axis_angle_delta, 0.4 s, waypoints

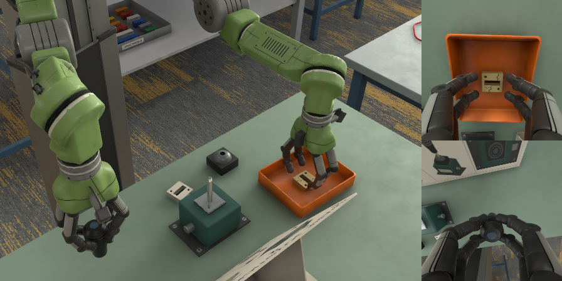R 394 -405 161, 0 0 -100, -40 -91 0, 12, tips 19 -14 145, 18 15 145, -18 14 145, -18 -13 145. L 568 46 35, 0 0 -100, 95 -32 0, 47, tips 18 31 146, 18 -32 146, -18 -31 147, -18 32 146. Base. Camera 854 -740 827, -43 62 -65, 82 57 0

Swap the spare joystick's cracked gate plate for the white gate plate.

right position: 0.0 0.0 0.0; gripper: 0.0; thumb: -0.2 2.0 -1.0; index: 0.6 -3.0 -1.6; middle: 0.6 -2.8 -1.5; ring: 0.6 2.8 -1.5
left position: -1.4 -1.3 9.0; rotation: 0.11 0.18 -0.98 1.0; gripper: 4.8; thumb: 0.0 0.0 0.0; index: 0.0 0.0 0.0; middle: 0.0 0.0 0.0; ring: 0.0 0.0 0.1
base: 0.0 0.0 0.0
